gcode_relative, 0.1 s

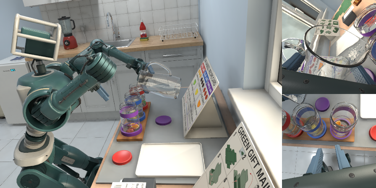R 295 -69 202, 47 -6 -88, -12 -99 0, 31. L 520 -58 228, 1 -98 -18, -32 17 -93, 101. Base. Camera 265 -1125 637, 17 90 -39, 96 -24 -12

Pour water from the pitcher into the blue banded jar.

T2 G91 G1 X-0.8 Y-5.1 Z2.5 A0.4 B0.2 C-0.5 S91.8
